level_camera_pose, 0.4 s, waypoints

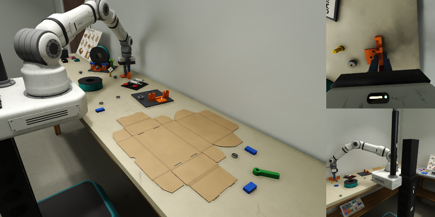R -236 455 1390, -1 100 0, 91 1 42, 14. Base. Camera 1294, 2 46 89, 100 -5 0
R441614598499600500591501542014 B500500500

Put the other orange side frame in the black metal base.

R441610598499600500591501542000
